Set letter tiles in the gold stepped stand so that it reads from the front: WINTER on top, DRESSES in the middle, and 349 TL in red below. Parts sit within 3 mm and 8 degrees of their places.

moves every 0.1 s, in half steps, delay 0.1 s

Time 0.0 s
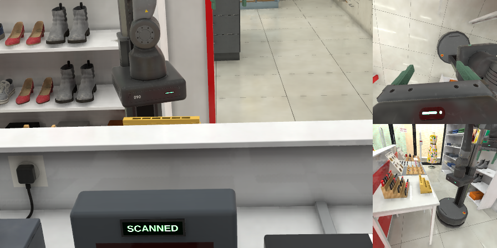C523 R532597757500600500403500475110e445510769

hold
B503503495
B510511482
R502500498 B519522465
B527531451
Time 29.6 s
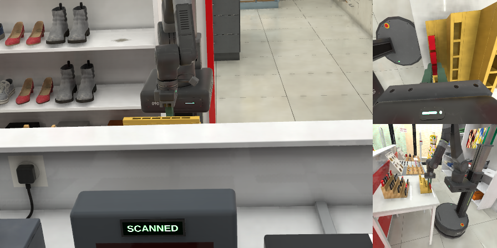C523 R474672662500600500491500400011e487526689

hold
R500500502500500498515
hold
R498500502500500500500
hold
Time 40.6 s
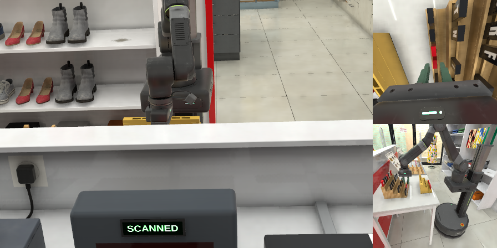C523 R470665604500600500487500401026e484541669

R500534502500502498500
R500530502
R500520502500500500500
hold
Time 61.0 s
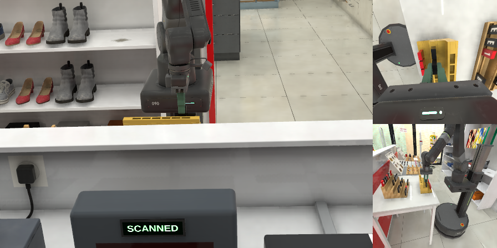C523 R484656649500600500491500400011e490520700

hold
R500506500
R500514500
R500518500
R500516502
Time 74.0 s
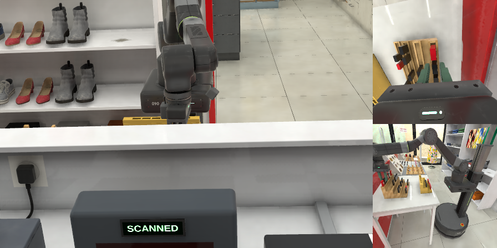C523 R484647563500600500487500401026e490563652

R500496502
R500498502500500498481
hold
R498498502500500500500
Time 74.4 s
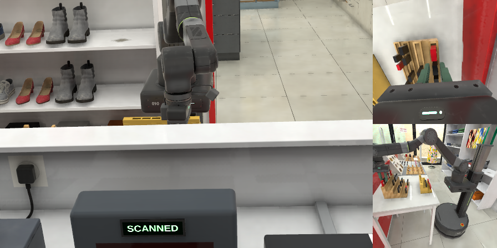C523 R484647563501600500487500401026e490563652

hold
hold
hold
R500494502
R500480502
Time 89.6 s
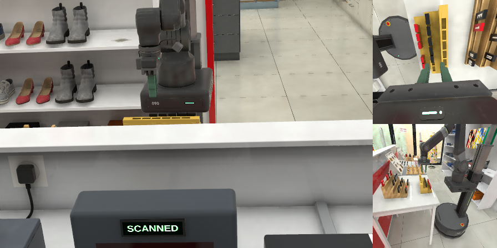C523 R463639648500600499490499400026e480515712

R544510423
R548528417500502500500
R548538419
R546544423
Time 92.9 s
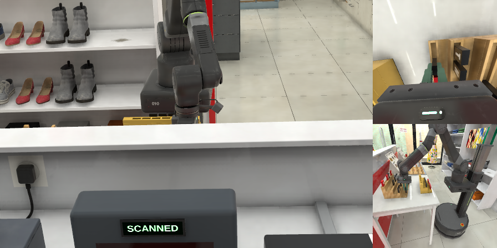C523 R489670601500600500487500401011e494546666

R494414510
R483406526
R471412541502498500500
R459426557
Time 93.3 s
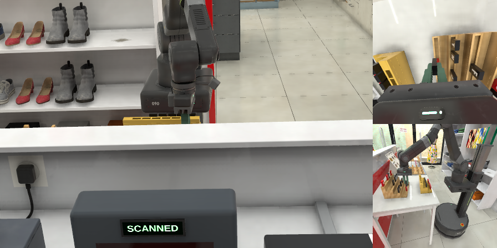C523 R486653605500600499487499401011e492536675

R450442569500498500500
R444456577
R442464581500498500500
R440472583
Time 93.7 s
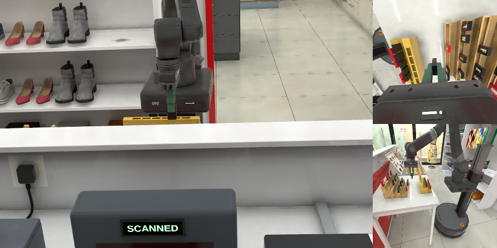C523 R476641620500600499489499401011e486525690

R440478585502498500500
R440486585
R440492585
R444506581500498502500
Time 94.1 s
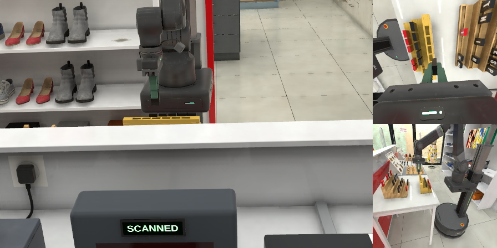C523 R463637638501600500490500401011e480518704

R452524571
R465546549
R479560530
R492564514
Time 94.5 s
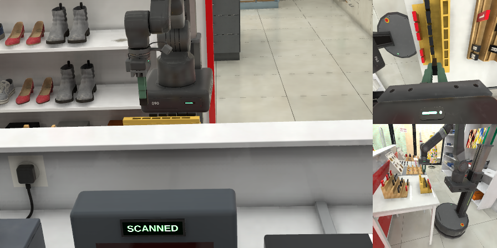C523 R454644651500600499491499400011e476516710

R498558506
R500544502
R500528500
R500514502
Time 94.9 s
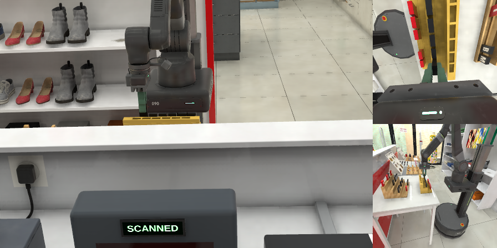C523 R453655652500600500491500400011e475520700

hold
hold
hold
hold
R500506502
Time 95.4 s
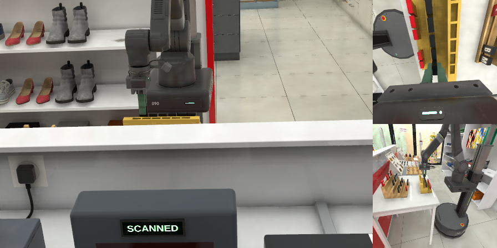C523 R453657652500600500491500400011e475520698

R500514500
R500518500
R502516500
R502516502
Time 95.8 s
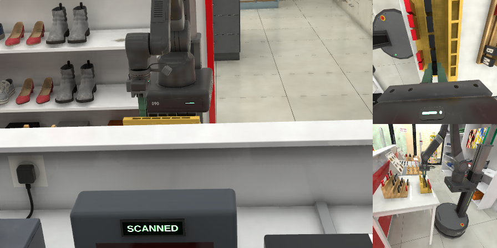C523 R453660652500600500491500400011e474522696

R500518502
hold
hold
hold
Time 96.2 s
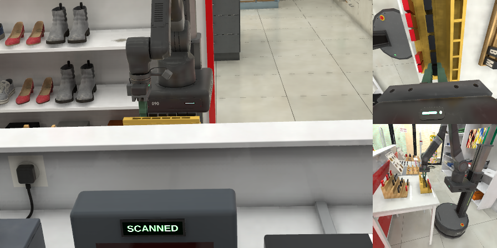C523 R453663652500600500491500400011e474523693

R500500502
R500500502500498500515
hold
R500498500500500500500
hold
R500496502
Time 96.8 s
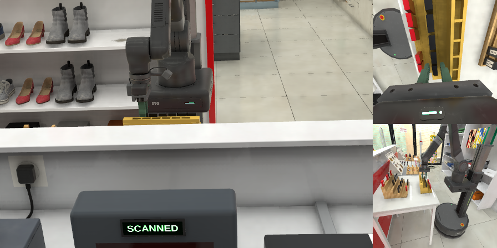C523 R453663652500600500491500400026e474523693

R500482502
R500460502
R500432500
R500410498
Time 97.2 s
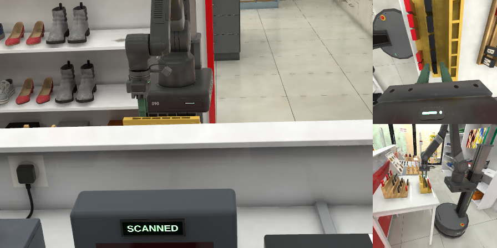C523 R453658652500600500491500400026e474521697

R500398492500502500500
R500398482
R499408464
R497424444
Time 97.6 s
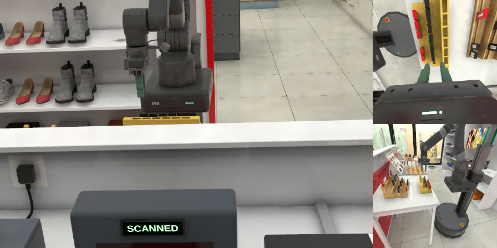C523 R453638650500600499490499400026e476515713

R496452422502502500500
R496476406
R494500396500502500500
R494512394
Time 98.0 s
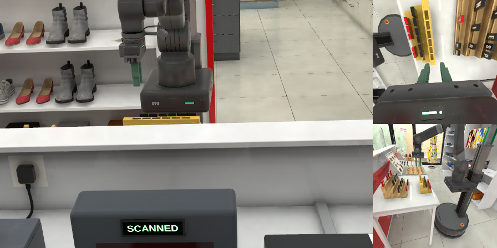C523 R452626634500600500489500401026e476517707

R494522396
R496526400
R496532402498502500500
R494534402
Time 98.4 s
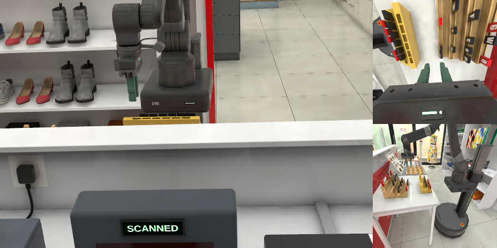C523 R451630611500600501489501401026e474526688

R494536402498502500500
R496538406
R498540418
R497542434
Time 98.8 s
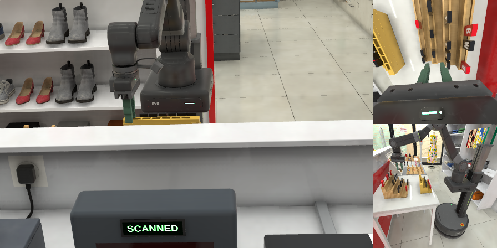C523 R449638590500600501487501401026e473540670

R497542464
R498538488
R500520500
hold
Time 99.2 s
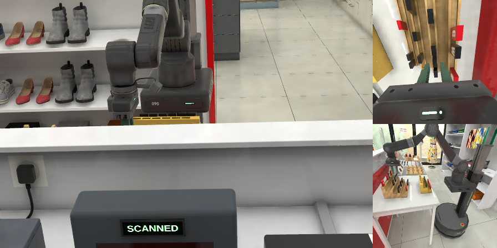C523 R448648580500600500488500401026e472550661

hold
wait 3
R500498504
hold
hold
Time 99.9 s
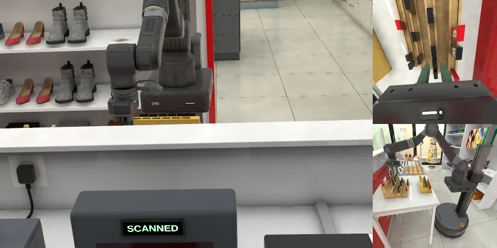C523 R449648580500600500488500401026e472550661

hold
R502512502500502500500
R502528502
R500534502
R500532502
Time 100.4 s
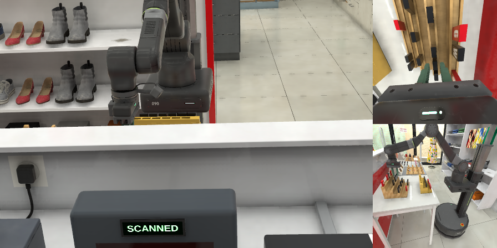C523 R449651581500600500487500401026e472551660

R500518502
hold
R500498502
R500498502500500500481
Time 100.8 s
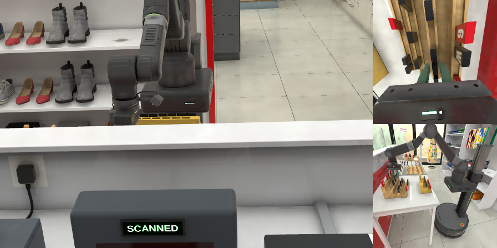C523 R449656581500600500487500401026e472553659

hold
hold
hold
hold
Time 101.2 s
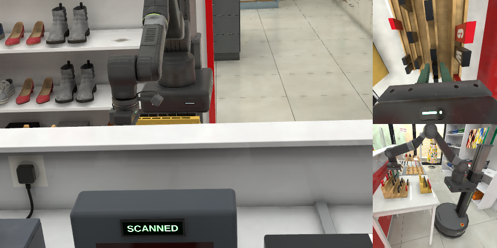C523 R449656581500600500487500401016e472553659

hold
R500488502
R500470502
R500458516500500500504
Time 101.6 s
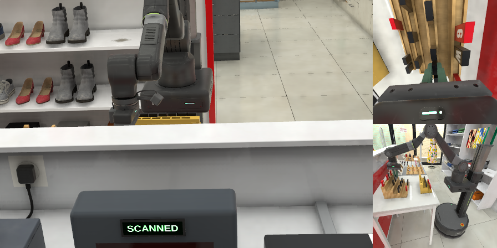C523 R449654581500600500487500401011e472552659

R499454542
R497460568500498500500
R496468592
R494476606
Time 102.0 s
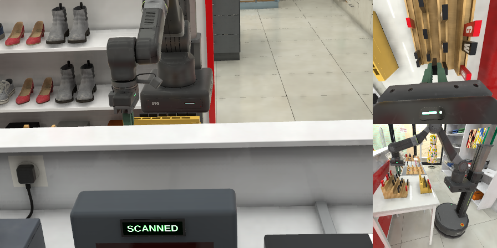C523 R448646591500600500488500401011e472543667

R494480610500498500500
R494484610
R496488610502498500500
R496490610502498500500
